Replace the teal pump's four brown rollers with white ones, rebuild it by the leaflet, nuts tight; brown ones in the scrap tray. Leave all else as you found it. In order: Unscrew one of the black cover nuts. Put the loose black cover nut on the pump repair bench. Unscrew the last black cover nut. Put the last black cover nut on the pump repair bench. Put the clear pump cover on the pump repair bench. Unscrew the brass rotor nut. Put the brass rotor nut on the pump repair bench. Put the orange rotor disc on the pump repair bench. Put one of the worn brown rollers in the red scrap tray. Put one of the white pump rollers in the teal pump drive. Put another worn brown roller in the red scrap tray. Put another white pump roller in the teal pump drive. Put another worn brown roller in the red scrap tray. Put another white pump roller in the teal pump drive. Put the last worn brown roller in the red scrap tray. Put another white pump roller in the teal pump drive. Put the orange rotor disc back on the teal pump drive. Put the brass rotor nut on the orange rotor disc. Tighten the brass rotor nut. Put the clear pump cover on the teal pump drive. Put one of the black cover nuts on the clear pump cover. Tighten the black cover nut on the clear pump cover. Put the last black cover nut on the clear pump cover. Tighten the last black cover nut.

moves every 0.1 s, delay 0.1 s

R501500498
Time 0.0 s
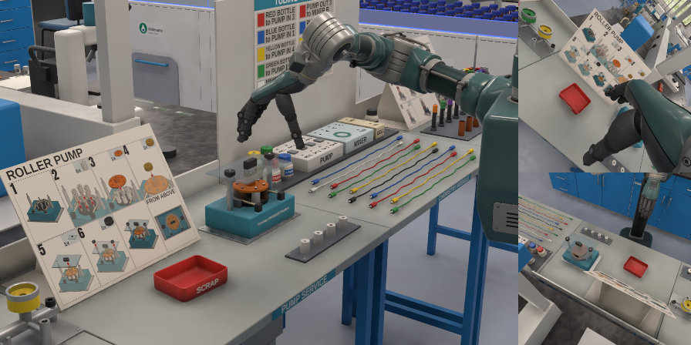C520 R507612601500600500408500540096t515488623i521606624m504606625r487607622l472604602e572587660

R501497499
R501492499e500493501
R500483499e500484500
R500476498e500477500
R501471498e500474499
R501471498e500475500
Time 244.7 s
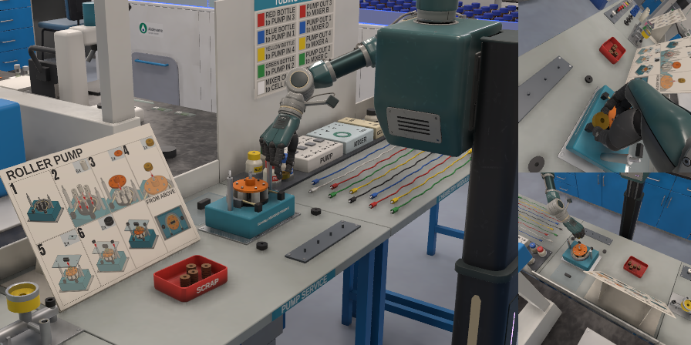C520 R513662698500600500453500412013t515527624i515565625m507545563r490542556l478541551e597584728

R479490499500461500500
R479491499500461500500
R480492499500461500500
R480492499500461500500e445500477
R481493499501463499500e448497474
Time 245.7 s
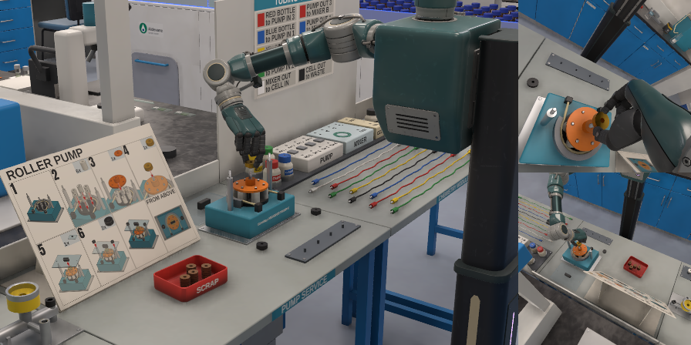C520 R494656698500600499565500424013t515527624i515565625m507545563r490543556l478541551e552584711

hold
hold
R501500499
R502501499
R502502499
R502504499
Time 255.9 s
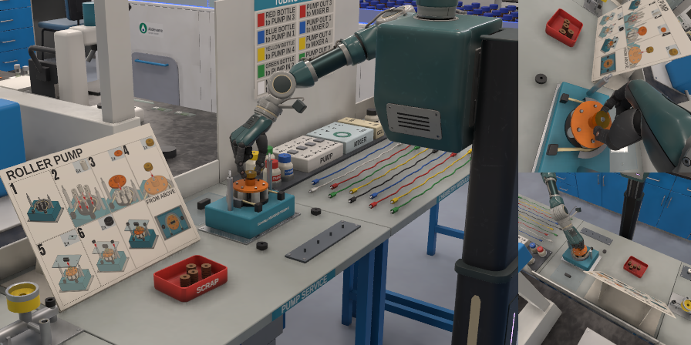C520 R493663699500600500416500446012t515528624i516566625m506544563r490541557l478542551e586581726

R500500499501521500500e492474498
R501500499500521500500
R501500498500521500500e491479497
R501500498500522500500
R501500498500523500500
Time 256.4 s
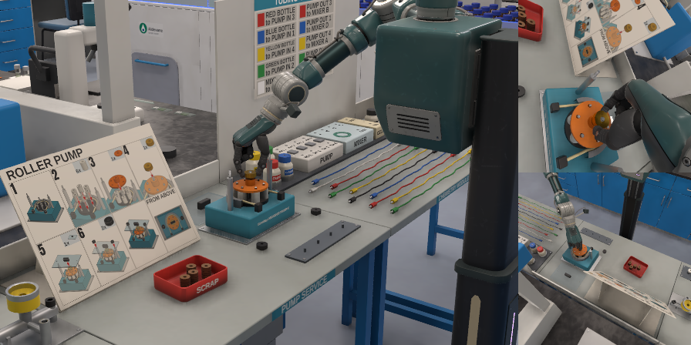C520 R494663698500600500402500479013t516528624i516566625m506545563r490543556l478542551e583570726

R501500498500523500500
R501500499501523500500
R501500498501528500500
R500500499501542500500e490521497
R500500499501554500500
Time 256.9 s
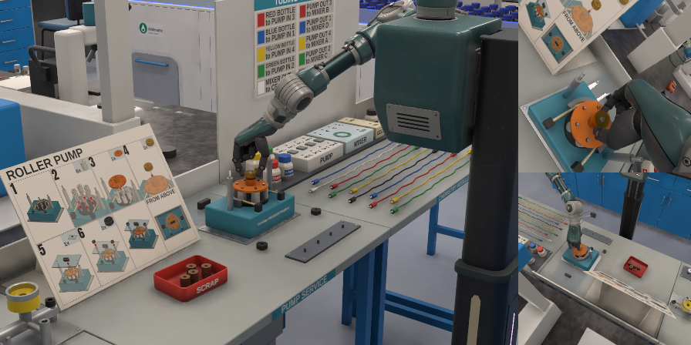C520 R494663698500600500403500523013t515528624i516566625m506545563r490543556l478542551e586578727

R500499499501560500500e463519488
R500499499501561500500
R499499499501560500500e454517480
R500499499501560500500
R500499499501560500500e458518475
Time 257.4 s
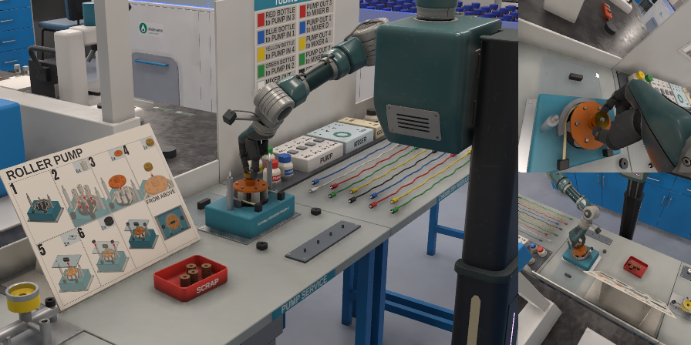C520 R494663699499600499468500595013t515527624i516565625m506545563r490543556l478542551e570588721

R500499499501556499500t502510498i501491498
R500498498501543499500t500502500i500499500
R500499499500520499500t501499500i500501500
R500499499500485499500t501499500i500501500
R501500499500456499500t501498500i500502500e522483518
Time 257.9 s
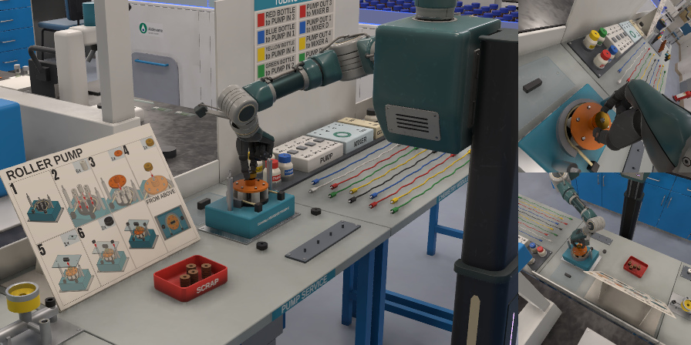C520 R493663699500600500527500596017t515524624i516567625m506545563r490543556l478542551e558595712

R501499498499443500500t501498500i500503500
R501500498499441500500t500497500i500503500e538477524
R501500498499440500500
R500500497499440500500t500499500i500502500m500499504r500499502l500499502
R500500497499440500500m500498507r500498506l500499503e543482516
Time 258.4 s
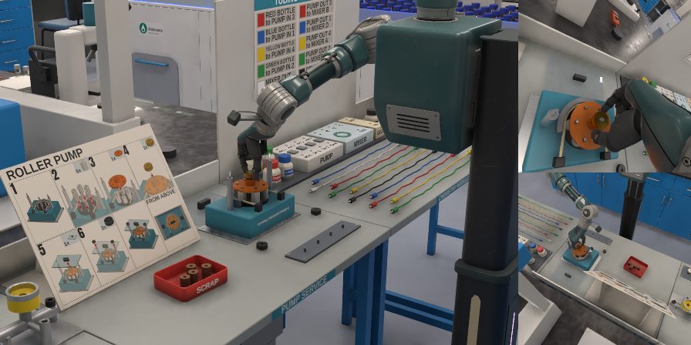C520 R494663699500600500434500575021t516521624i516570625m506545564r490543556l478541552e576585723

R500500498499442500500t499500500m500498508r500499504l501497504
R500499499499447500500i499501500m500500506r500497504l501499505
R501499498499451500500m500500504r500498504
R500498498499460501500l500500503
R499498499499470501500m500500502e490469497
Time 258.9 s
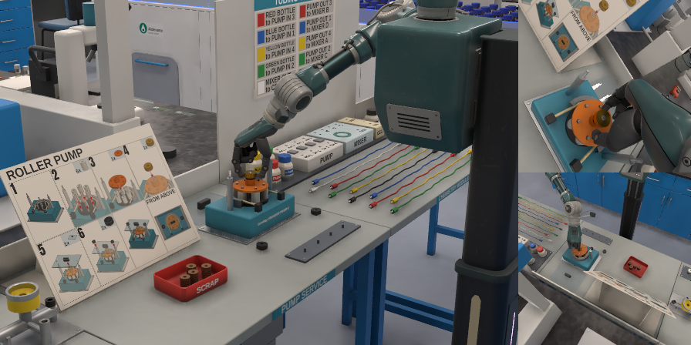C520 R494663698501600501400501502021t515521624i515572625m506543573r490539563l479540558e586577727

R499499499499478501500r500501502l500500502e487475496
R499498500499480501500e491488497
R500500499500480500500e502510501
R500499499500479500500
R501500497500474500500
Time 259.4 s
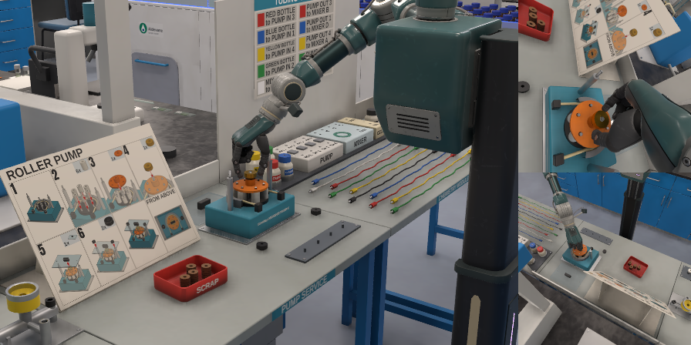C520 R494663699500600501408501461021t515521624i515572625m506543574r490540566l479539560e584572726

R500499497499468500500e509549500
R500499498499464500500e504551497
R502500499500458500500
R500500499500450500500
R499498498500443500500
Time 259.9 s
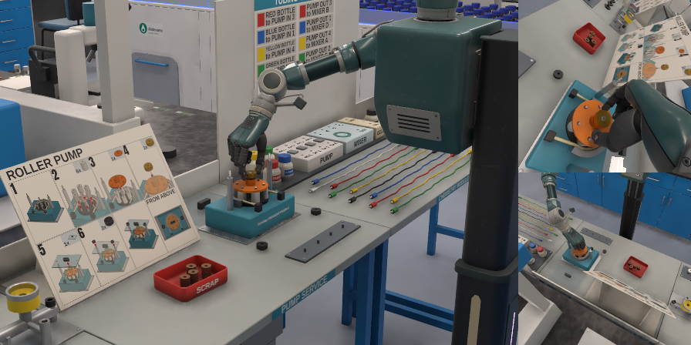C520 R494663699500600500444500417021t515521624i515572625m506543574r490540566l479539560e584589725

R499499498499441500500
R500499498500440500500e444504474
R500499499501440499500t500501500i500499500e443496470
R500498499501446499500t500505500i500494500
R500498499501456499500e463493476
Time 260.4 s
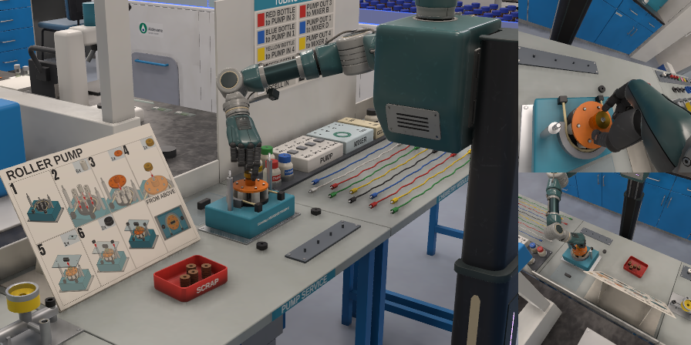C520 R494663698499600499540499408021t515522624i515572626m506543574r490540566l479539560e561593715

R501498500501471499500t500505500i500494500
R500498501t500501500i500498500
R500499500501496500500t500506498i501493498m500500499l500500499
Rt501512497i502487496m500500497r500500497l500500497
R500499499501500500500t502516495i503482494l501500497
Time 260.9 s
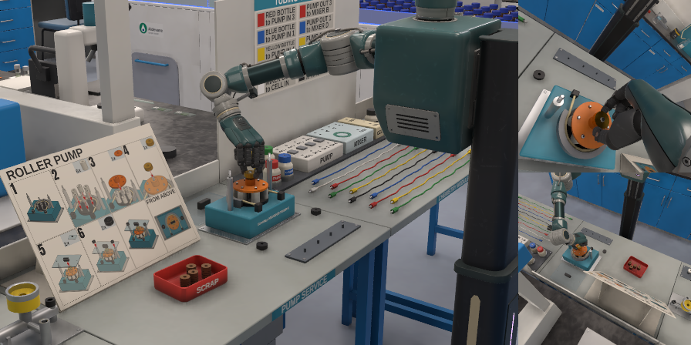C520 R494663698500600499569500427013t515527624i515567626m506543574r490540566l478539559e551591708

R500499499501506500500t501515496m500500497r500500497
R501500499501525500500t501515496m500500497r500500497l501501498
R501500499501546500500m500500497l500500498e533501522
R501500499501558500500m500500497r500500497l500500498
R501500499501561501500t503515496m500500497r500500497l500500498
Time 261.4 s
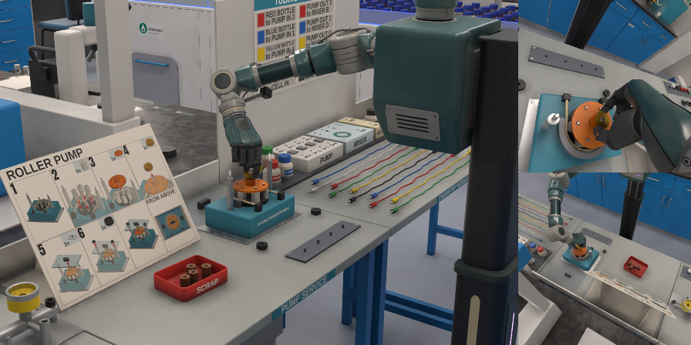C520 R494663698501600501524501403012t514528624i516566625m507543568r490540561l479540555e561592715

R501500499500561501500e555498526
R501500499500560501500i502483495m500500497r500501498l500501498
R500500499500556501500
R501501499501552501500e535481512
R501500499500543501500m500501498r499501498l500501498
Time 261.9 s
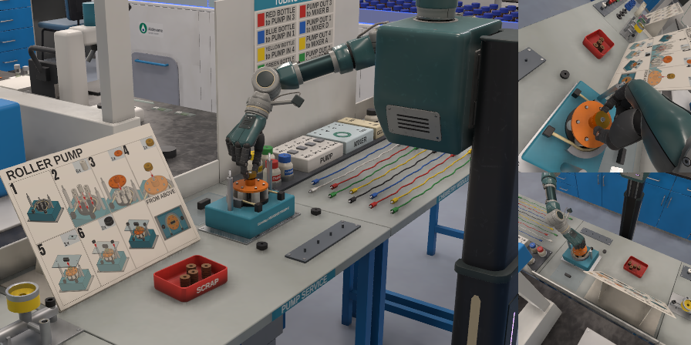C520 R493663699501600501433501426012t515528624i515566625m507544564r491541558l479541552e584588725

R501500499500532501500e512475505
R501501499500525501500e500475502
R501500499501522501500r500502499
R501500499500521500500
R501500499500520500500e487468496
